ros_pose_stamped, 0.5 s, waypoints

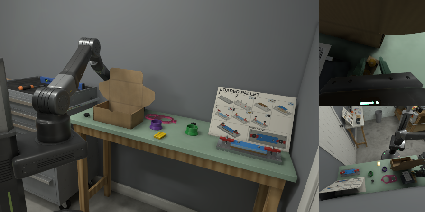R 540 261 887, -35 -36 -86, -71 71 0, 40. Base. Camera -219 -994 1382, 66 69 -30, 73 -68 7
pose: {position: {x: 0.5397, y: 0.2609, z: 0.8874}, orientation: {x: 0.371, y: -0.891, z: 0.101, w: 0.241}}
gripper: {position: 0.0402}
base: {forward: 0.0000, left: 0.0000, turn_left: 0.000}

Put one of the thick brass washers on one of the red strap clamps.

pose: {position: {x: 0.5397, y: 0.2609, z: 0.8876}, orientation: {x: 0.374, y: -0.891, z: 0.100, w: 0.236}}
gripper: {position: 0.0192}
